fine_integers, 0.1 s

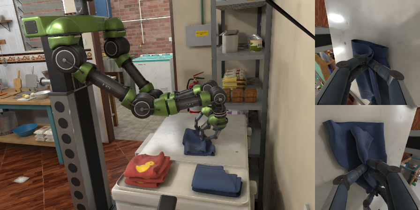R 620 -3 50, -56 6 -82, -82 -10 56, 0, tips 0 -8 146, 12 7 147, -12 7 148. L 568 123 43, -55 -12 -83, 83 4 -56, 0, tips 0 9 144, 12 -4 146, -12 -3 147. Base. Camera 791 -1122 598, -32 90 -30, 95 31 -9
61961,-271,4963,19909,-18256,-6712,0,0,-792,14580,1152,712,14655,-1152,663,14799,56781,12250,4324,-18458,-19964,6831,0,0,912,14429,1151,-390,14623,-1152,-262,14695,0,0,0

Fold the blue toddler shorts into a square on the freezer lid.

62390,-268,4046,19821,-18154,-6747,58,0,505,13987,1152,-154,14269,-1152,-593,14245,57055,12289,3798,-18384,-19824,6926,0,0,-253,13912,1152,543,14199,-1151,858,14150,3,18,1
